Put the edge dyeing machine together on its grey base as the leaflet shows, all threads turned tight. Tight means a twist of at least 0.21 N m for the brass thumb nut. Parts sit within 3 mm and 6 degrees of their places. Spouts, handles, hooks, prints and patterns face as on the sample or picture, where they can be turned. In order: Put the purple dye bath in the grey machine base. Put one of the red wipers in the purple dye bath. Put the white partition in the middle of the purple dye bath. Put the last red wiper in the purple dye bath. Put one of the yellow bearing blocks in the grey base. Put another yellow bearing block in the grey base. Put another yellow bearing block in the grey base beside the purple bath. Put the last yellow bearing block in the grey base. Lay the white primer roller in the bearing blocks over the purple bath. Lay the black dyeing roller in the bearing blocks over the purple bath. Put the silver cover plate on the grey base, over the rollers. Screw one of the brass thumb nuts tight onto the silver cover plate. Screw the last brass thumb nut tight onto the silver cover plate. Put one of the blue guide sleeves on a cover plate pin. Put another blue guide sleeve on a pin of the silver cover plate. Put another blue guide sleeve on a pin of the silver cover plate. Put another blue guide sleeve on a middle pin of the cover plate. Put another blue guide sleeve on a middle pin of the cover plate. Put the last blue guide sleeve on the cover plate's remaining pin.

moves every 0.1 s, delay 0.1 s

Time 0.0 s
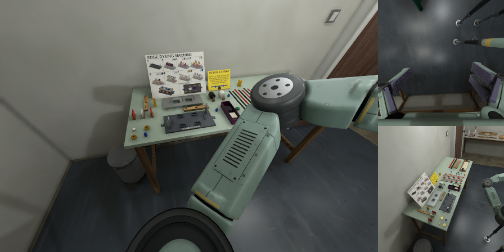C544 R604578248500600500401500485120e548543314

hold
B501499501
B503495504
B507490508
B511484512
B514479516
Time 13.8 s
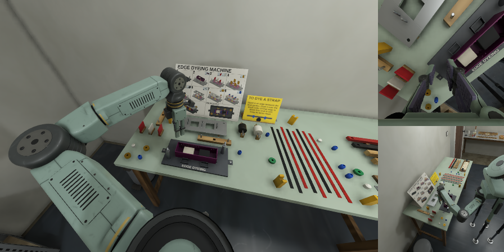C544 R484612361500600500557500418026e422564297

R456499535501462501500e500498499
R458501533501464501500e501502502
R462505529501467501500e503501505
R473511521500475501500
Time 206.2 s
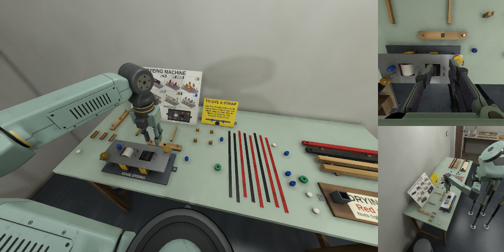C544 R467602338499600500598501480035e414548265

R549513498e509505536
R546519498e507517539
R540528499
R530535499
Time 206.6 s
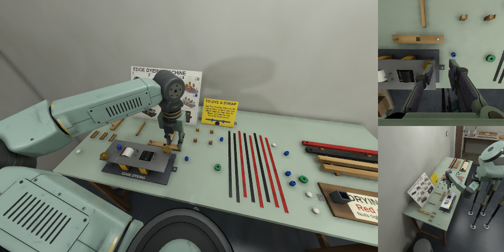C544 R488607337499600500598501480035e417550281

R519534499
R508527500
R502518500
hold
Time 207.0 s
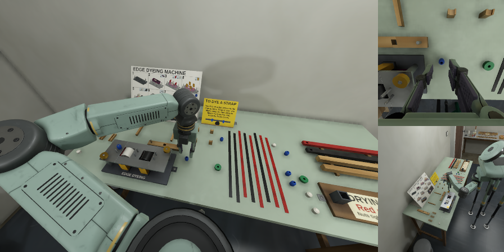C544 R497621337499600500598501480035e420554290

hold
hold
hold
R500507500
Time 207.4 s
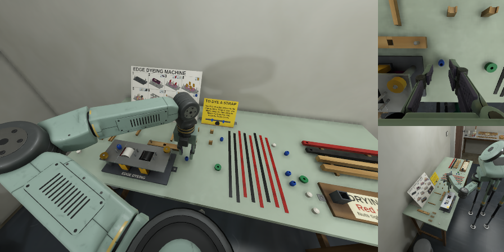C544 R497623337500600500598500480035e420555290

R500514500
R501517500
R500515500
R500514500
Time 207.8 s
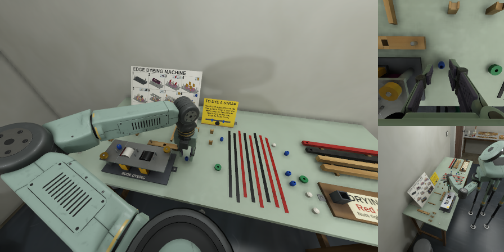C544 R497628336500600500598500480035e420557291

R500512500
R500508500
hold
hold
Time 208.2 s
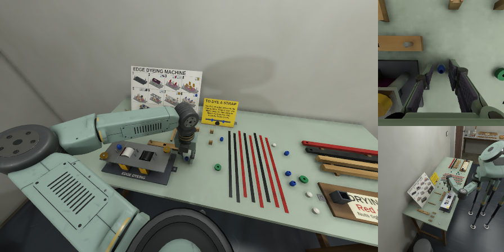C544 R497633336500600500598500480035e420559292

R501499500500500500464
hold
R500500500
hold
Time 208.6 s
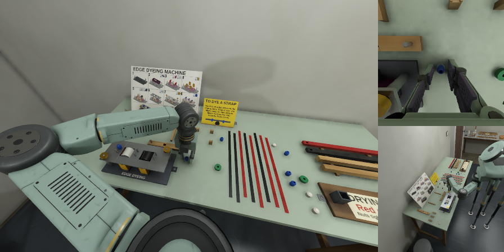C544 R497633336500600500598500480027e420559292

hold
hold
hold
hold
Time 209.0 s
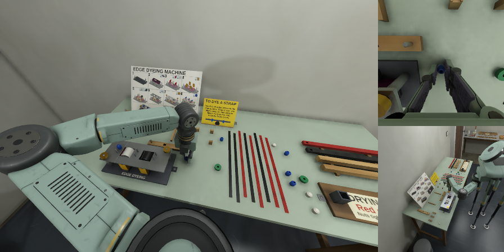C544 R497633336500600500598500480016e420559292

hold
hold
R500490500
R499478499
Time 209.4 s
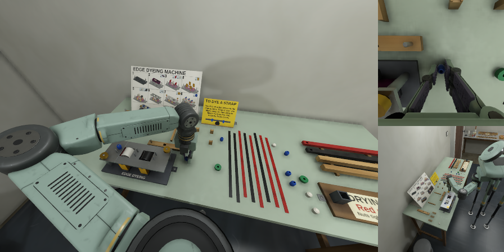C544 R497632336500600500598500480016e420558291

R494467498
R488460497
R481458494e492489475
R474460491
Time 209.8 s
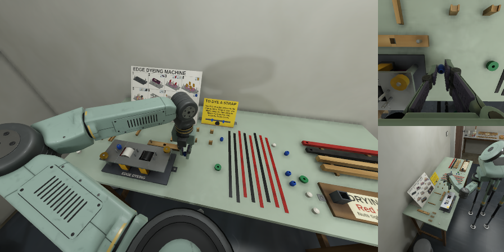C544 R494620336500600500598500480016e419553287

R467465489
R462469488
R459474487
R458479487
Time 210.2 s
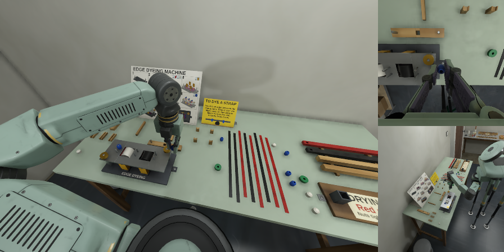C544 R481604331500600501598500480016e414551271

R464491489
R472502491
R483512495
R492516498
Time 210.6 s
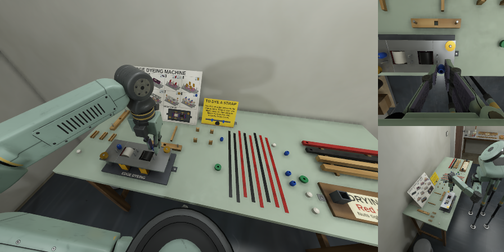C544 R466599327500600500598500480016e410554257

R497514499500500500500
R500510499
R500506500
hold
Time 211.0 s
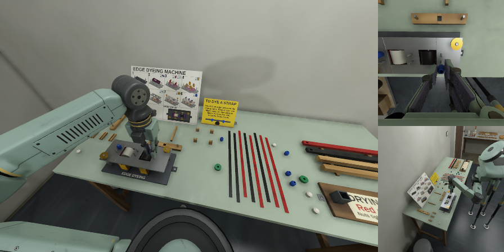C544 R464605326500600500598500480016e409557255

hold
hold
R500504500
R500507500
R500509500
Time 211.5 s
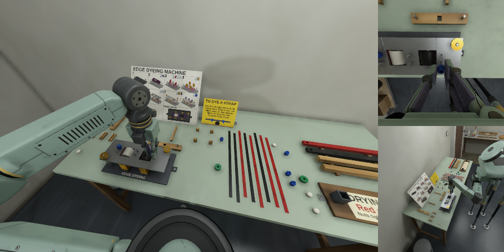C544 R464606326500600500598500480016e409558255

R500508500
hold
R500501499
hold
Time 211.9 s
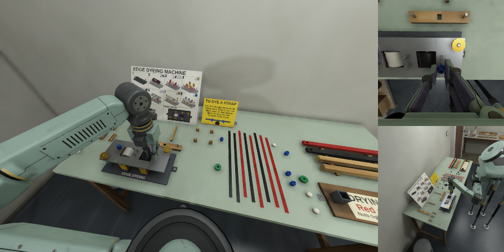C544 R464609326500600500598500480016e409559255

hold
R500505500
R500511500
R500512500
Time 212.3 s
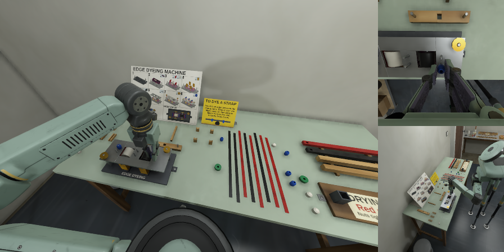C544 R464610326500600500598500480016e409559255

R500510500
R500506500
hold
hold
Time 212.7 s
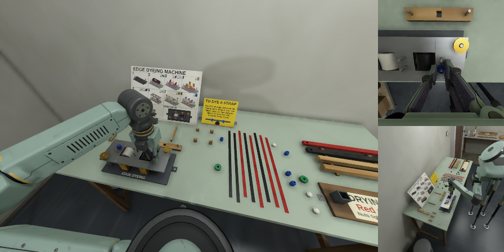C544 R464614326500600500598500480016e408561255

R500501500500500500510
R500501500500500500507
hold
hold
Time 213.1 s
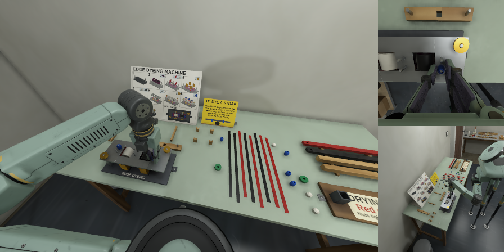C544 R464614326500600500598500480022e408561255

R500493500
R500483500
R504478502500500500513
R512481506
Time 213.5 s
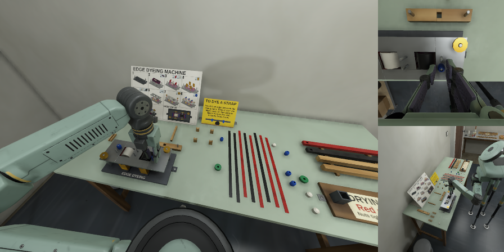C544 R464611326500600500598500480023e409560255

R524489512
R537497519
R545504523
R548507525
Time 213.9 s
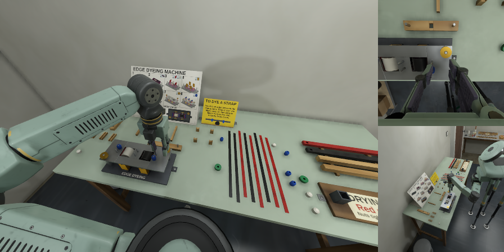C544 R476606332500600500598500480036e413553271

R549508526e522494556
R548509525e525497553
R550509525e529497551
R550509526
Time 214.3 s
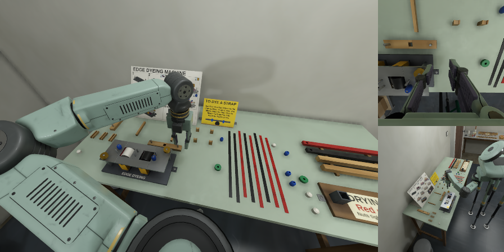C544 R494609341500600499598500480036e421551289

R550508526
R550508525
R550509525
R550509526
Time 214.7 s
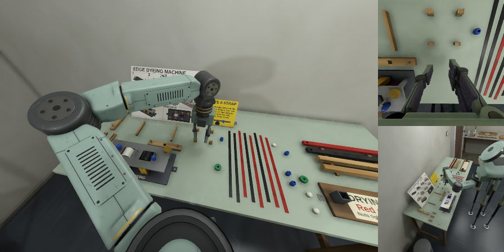C544 R516613352500600499598500480036e436549309

R548510526
R545513524
R537516519
R522519512
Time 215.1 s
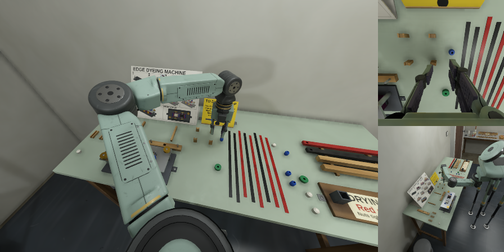C544 R539618363500600499598500480036e459553326

R509515506
R502507502
hold
hold
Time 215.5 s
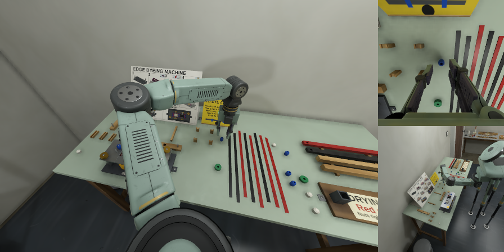C544 R543623366500600500598500480036e461555328

hold
R501507500
R502514500
R501517500
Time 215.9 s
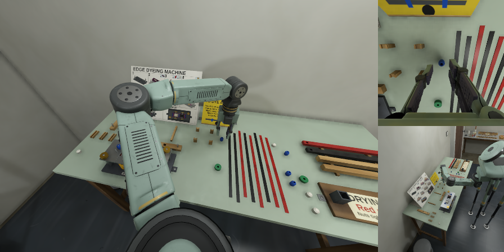C544 R543624366500600500598500480036e461555328

R500515500
R499515500
R500513500
R500508500
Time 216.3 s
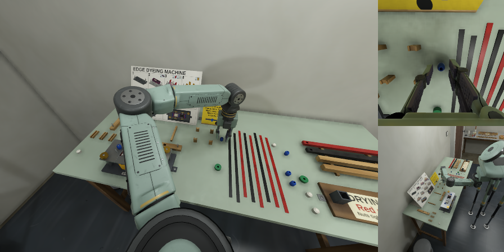C544 R543631366500600500598500480036e461558329

hold
hold
R500499500500500500464
hold
hold
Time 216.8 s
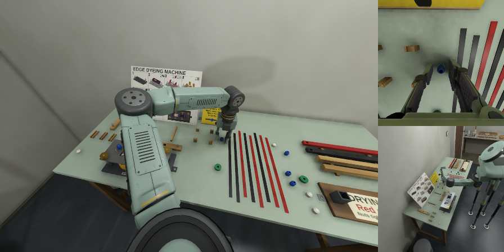C544 R543633366500600500598500480036e461559329

hold
hold
hold
hold
hold
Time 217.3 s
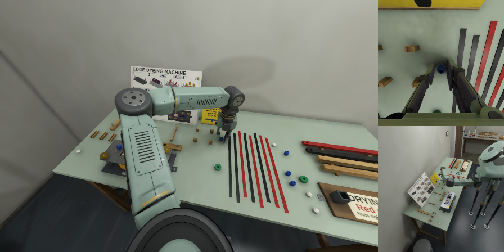C544 R543633366500600500598500480019e461559330

hold
hold
hold
hold
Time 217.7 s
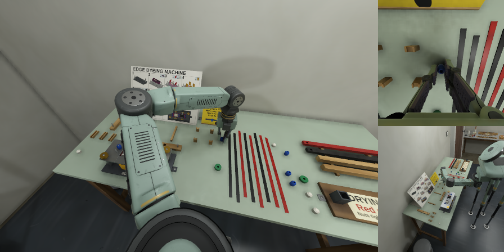C544 R543633366500600500598500480015e461559330

hold
hold
R499490500
R496479498500499500500
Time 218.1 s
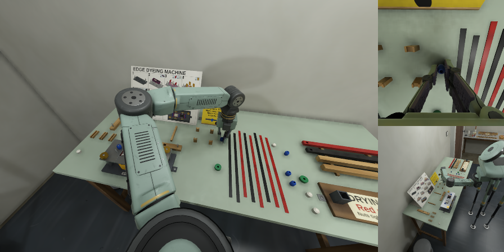C544 R543632365500600500598500480015e461559329

R485472493500497500500
R474471488500496500500e475487483
R463474484500496500500
R457479481499495500500
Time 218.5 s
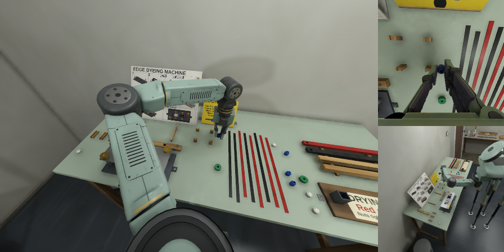C544 R535621362501600501599500484015e455554325

R455484480499495500500
R454486479499495501500
R453486479499495501500
R453486478499495500500
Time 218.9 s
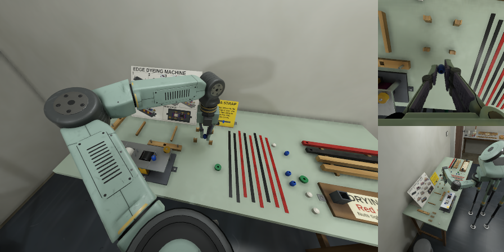C544 R516614353500600501600500491015e439549311

R453487479499496500500
R454487479499496501500
R453487479499495501500
R453487479500495500500
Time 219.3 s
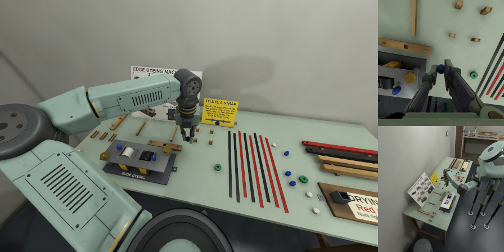C544 R496608345500600500600500498015e425547293

R452487479500495500500e478506452
R454488479499495500500
R457491481499496500500
R461495483499496501500
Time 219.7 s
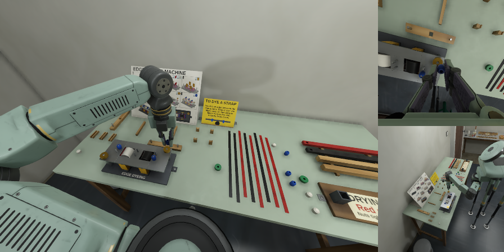C544 R476602336501600501600499505015e415549272

R471502487499497501500
R482508492499498501500
R492511497
R498510500
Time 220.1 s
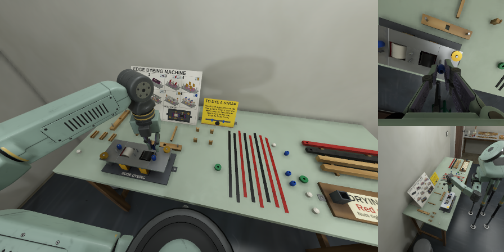C544 R465604331500600500600500509015e411552259

hold
hold
hold
R500504500
R500508501
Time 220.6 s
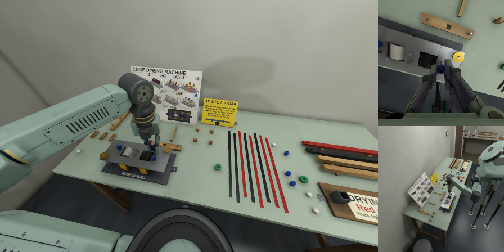C544 R465605331500600500600500509015e411553259

R500509501
R500508500
R500505500
hold
